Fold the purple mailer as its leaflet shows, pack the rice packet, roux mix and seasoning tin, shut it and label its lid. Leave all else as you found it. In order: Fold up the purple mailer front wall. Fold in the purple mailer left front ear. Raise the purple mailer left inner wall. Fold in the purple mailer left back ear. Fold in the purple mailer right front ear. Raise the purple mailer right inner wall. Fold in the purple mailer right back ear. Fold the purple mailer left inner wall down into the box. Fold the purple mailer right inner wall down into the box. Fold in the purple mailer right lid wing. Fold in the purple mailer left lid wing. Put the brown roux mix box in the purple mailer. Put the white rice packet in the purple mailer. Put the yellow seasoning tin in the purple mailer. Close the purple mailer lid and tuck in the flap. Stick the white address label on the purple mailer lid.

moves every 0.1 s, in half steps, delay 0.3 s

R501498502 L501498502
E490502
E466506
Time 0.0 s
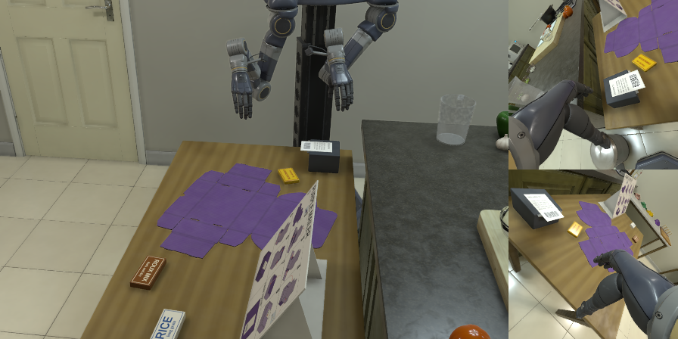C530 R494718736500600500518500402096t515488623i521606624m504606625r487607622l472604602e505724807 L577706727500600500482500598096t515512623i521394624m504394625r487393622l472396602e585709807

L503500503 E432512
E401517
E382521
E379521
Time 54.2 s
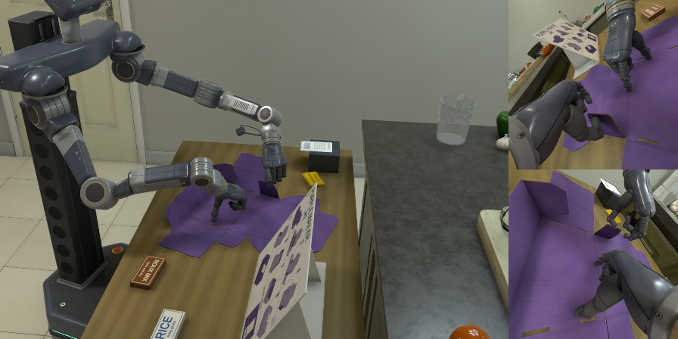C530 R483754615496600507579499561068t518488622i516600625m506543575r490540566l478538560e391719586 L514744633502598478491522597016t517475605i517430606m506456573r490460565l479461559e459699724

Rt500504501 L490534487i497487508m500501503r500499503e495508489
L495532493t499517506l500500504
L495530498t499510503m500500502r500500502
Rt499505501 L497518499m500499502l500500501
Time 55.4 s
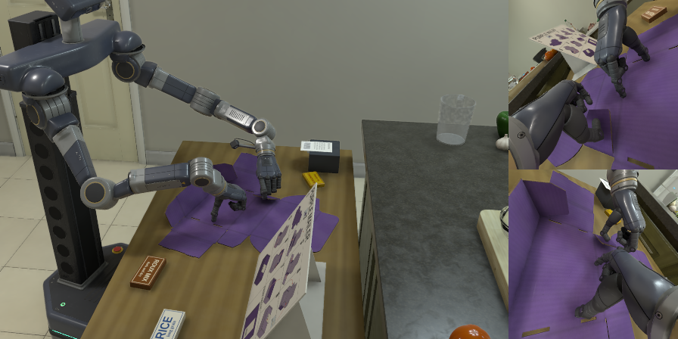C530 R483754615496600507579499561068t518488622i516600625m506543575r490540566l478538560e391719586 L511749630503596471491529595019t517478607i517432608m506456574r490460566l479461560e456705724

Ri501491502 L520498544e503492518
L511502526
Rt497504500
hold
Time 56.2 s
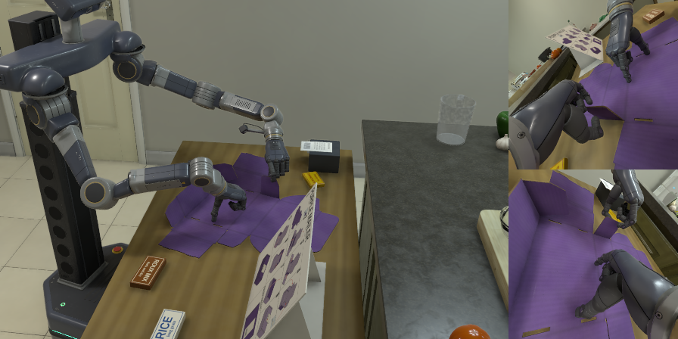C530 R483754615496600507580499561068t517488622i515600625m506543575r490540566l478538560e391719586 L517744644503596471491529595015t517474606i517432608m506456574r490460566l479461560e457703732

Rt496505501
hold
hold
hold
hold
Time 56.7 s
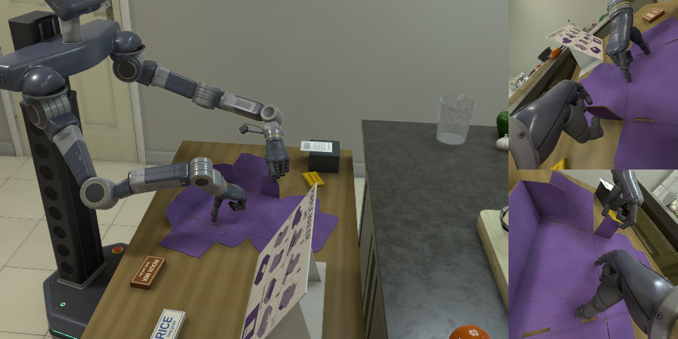C530 R483754615496600507580499560068t517489622i515600625m506543575r490540566l478538560e391719586 L517744644503596471491529595015t517474606i517432608m506456574r490460566l479461560e457703731

Rt496504500
Rt495504500
hold
hold
hold
hold
Rt495504500
hold
hold
hold
hold
hold
hold
Ri502491502
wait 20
Rt495504500
hold
Rt495504501i502491502
hold
hold
hold
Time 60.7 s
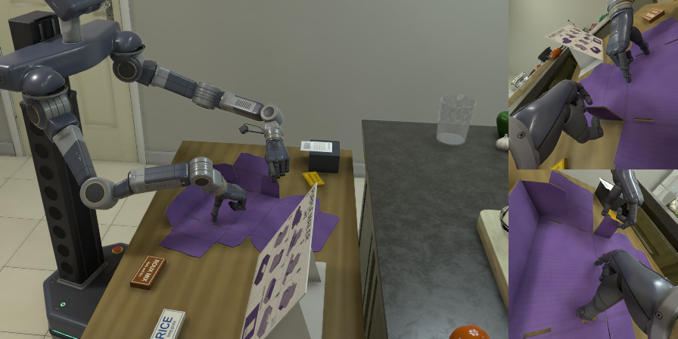C530 R483754615496600507580499560067t515489622i515600625m506543575r490540566l478538560e391719586 L517744644503596471491529595015t517474606i517432608m506456574r490460566l479461560e457703731

hold
Rt497503500
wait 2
L498482501
L496464500
Rt497503500 L482462494
L466468490
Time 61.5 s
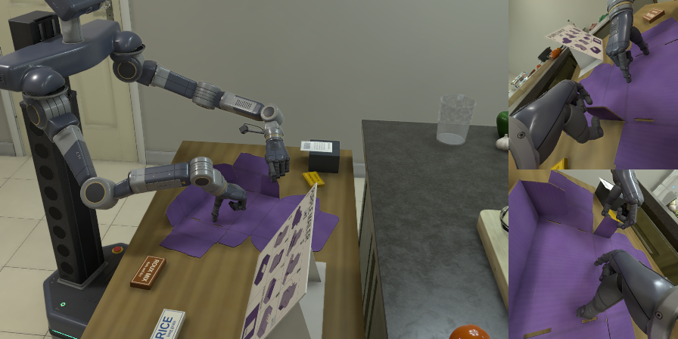C530 R483754615496600507580499560067t515489622i515600625m506543575r490540566l478538560e391719586 L517744644503596471491529595015t517474606i517432608m506456574r490460566l479461560e457703731

L459472489
Rt498503501 L459478491
L474488494e499496513
hold
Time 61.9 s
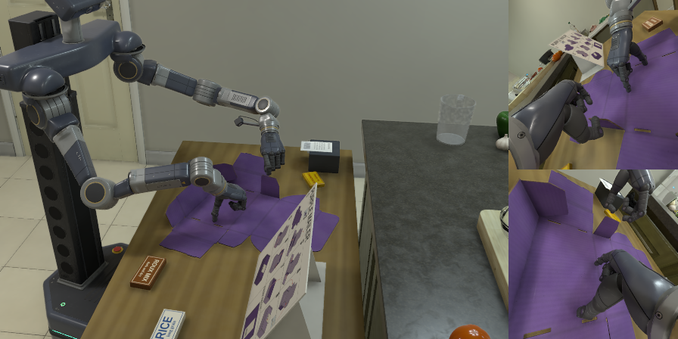C530 R483754615496600507580499560067t515489622i515600625m506543575r490540566l478538560e391719586 L512736643503596471492529595015t517474606i517432608m506456574r490460566l479461560e457701735

hold
hold
hold
Lt500500502i500499503m500500501
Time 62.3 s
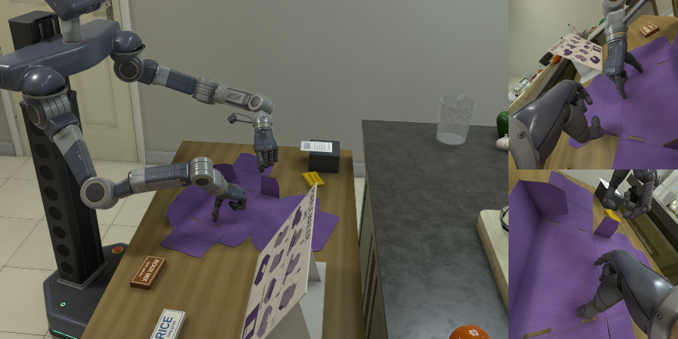C530 R483754615496600507580499560067t515489622i515600625m506543575r490540566l478538560e391719586 L508733642503596471491529595015t517474606i517432608m506456574r490460566l479461560e456701739

Rt499503500 Lt501507510i500490512m499499513
Lt501520517i502476517m498488534
Lt500531515i502468512m499458547
Rt499504501 Lt498530507i506474504m501446536
Li506487500m502450517
Lt498508499i504495499m502472502
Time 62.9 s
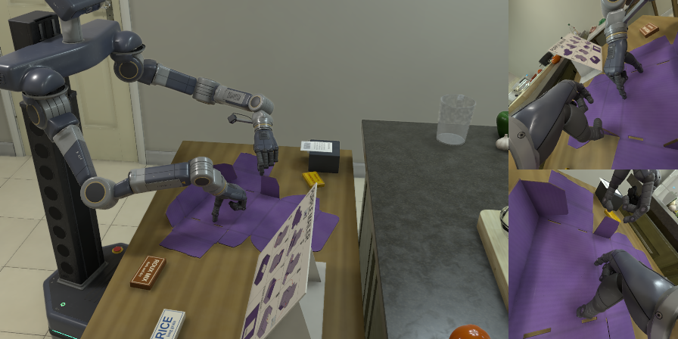C530 R483754615496600507580499560067t515489622i516600625m506543575r490540566l478538560e391719586 L508733642503596471491529595028t518481616i517421620m505456589r490460566l479461560e456701738

Lt499503499i502499500m500488500
hold
Rt499503500
R492518501 L488500498504500500500t499490502i500507501m500508500
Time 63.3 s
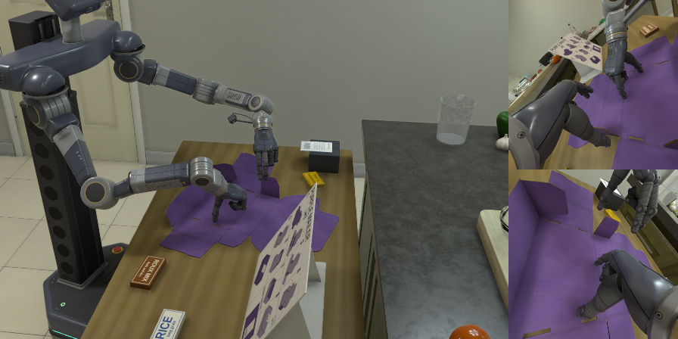C530 R483754615496600507580499560067t515489622i516600625m506543575r490540566l478538560e391719586 L508733642503596471491529595096t516511623i523394624m506398626r490460566l479461560e456701738

R492494501 L467498498511498500500t499489502i500512501m500512500
R491476499498500505500t499503501 L444494501520494501500m500511500
R489464494499504503500t500499501 L419490503529492501500t500495500m500504500e511460521
R484466487502510499500t501497501i499508499 L408492501531492502500t500497500i500499499m500505500e515452511
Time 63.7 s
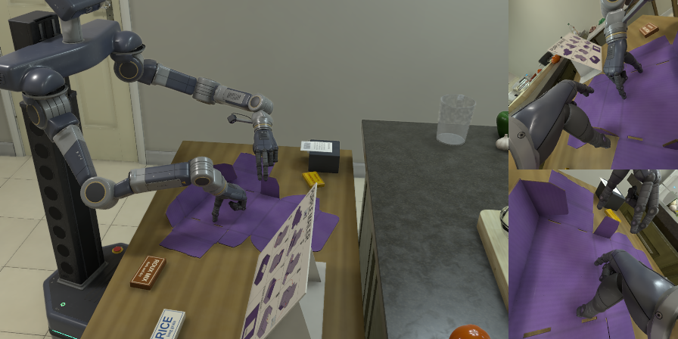C530 R483754615496600506580500561066t515490622i516601625m506543575r490540566l478538560e391719586 L507733642503596472491528596096t515510623i524397625m506396626r490460566l479461560e456701739

R478480472507520497500t501496500i498513497 L416500500529494503500t500497500i500502500e514458498
R474490457509528496500i498512497 L435514499523496504500i500500499m500501500e511474489
R472492447508532494500 L455532495514496503500t501484500i500508500m500506499r500500498l500500498e505494487
R469492446508534494500t500499500 L472552494509498501500t500499500i500499500m500501500r499500500l501500500
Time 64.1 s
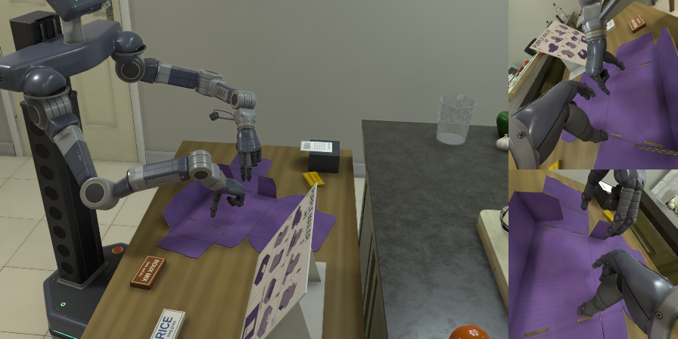C530 R481749614494600507582501558062t514491623i517594627m506543575r490540566l478538560e390718584 L491732642503600491486509599078t515500625i524408626m506406626r490460566l479461560e458694744

R465492447508534494500 L484568493t501484499i500508500m500510499r500500499l500500499
R464492450508536493500 L493574492t500506499i500498499m500498500r500500501l500500501
R463492452506536493500e448528510 L495564493r500500501
R460494456506534493500 L497552497i500496500
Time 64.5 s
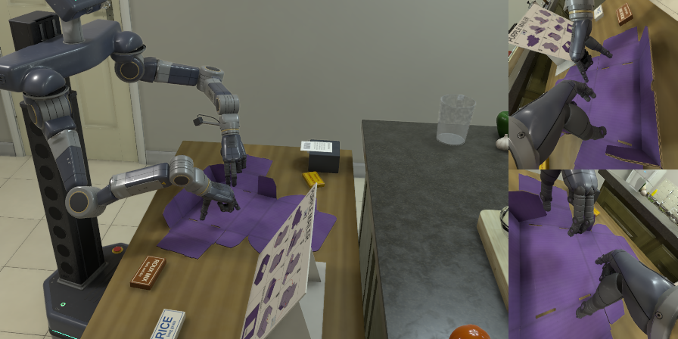C530 R475747603501599514593494537071t515488623i515605624m506543575r490540566l478538560e379725583 L481739642502600504484497599063t515490625i524412626m506412625r490460565l479461559e459691742

R457494459506534493500 L498540501e494516496
R453494465504536494500 L499530503
R448496469504536494500
R442500479504534494500 L500528504m501498501
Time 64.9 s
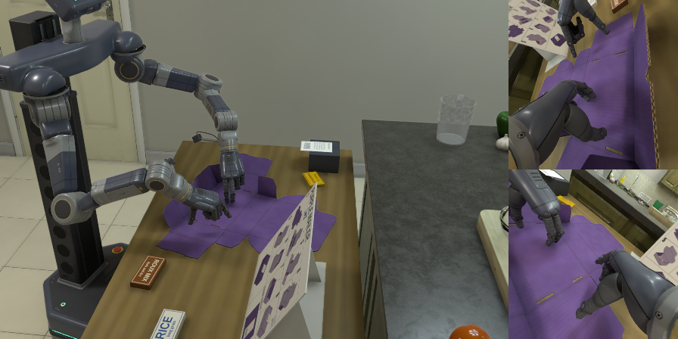C530 R467745592511598518599487510071t515488623i515605624m506543575r490540566l478538560e367732586 L480753641501600504484496599069t515495624i524410625m506410625r490460566l479461560e457699740

R431500489503534492500 Li500499501
R425498502503534492500
R426498515501530493500 Li500497501
R442500526500522494500 Lm500497501
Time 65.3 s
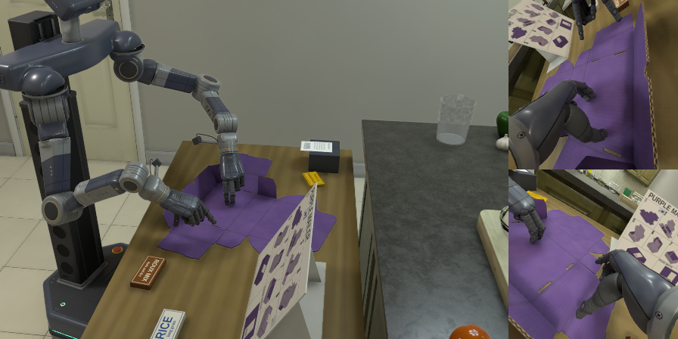C530 R456744586521596517597482483071t515488623i515605624m506543575r490540566l478538560e356739598 L480754640502600500484500599070t515496624i524411625m506411625r490460566l479461560e456700741

R471504536498514496500 Lt499499501m500496501
R502510542500508500500 Li499497500
R523512545 Li499496500
R526510537
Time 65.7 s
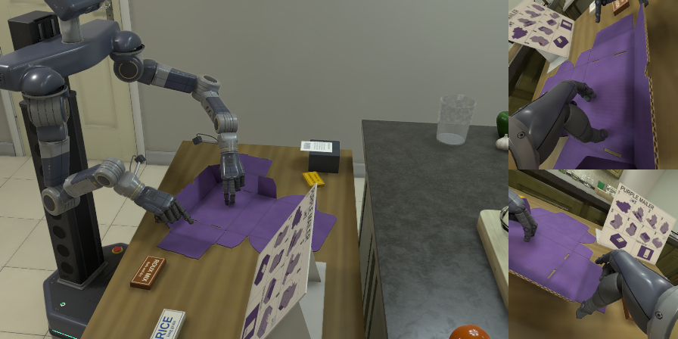C530 R441743588531594513589476461071t515488623i515605624m506543575r490540566l478538560e347745623 L480754640502600499484501599070t516496624i524411626m506411625r490460566l479461560e456700741

R515506520
Lt498501500m501496501
hold
Lm501495501
